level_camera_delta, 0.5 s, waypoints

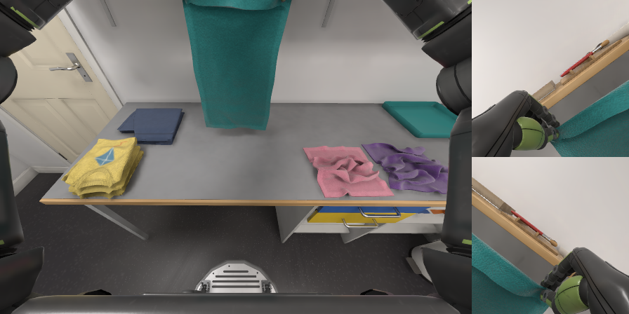R 126 23 598, -6 76 64, -6 -65 76, 1, tips 15 35 124, 22 51 126, 5 51 127, -13 47 122, -27 49 110. L -127 21 599, 7 76 64, -6 65 -76, 0, tips 15 -43 125, 22 -56 127, 1 -52 127, -13 -47 121, -28 -49 109. Base. Head 0 49. Camera 1345, 0 75 66, 100 0 0

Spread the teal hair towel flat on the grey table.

R501501500500500500499t506544475i496472485m500485491r500500500l500500500 L501500499500500500500t506455471i496530485m505515492l500500500 B500499500 E500500
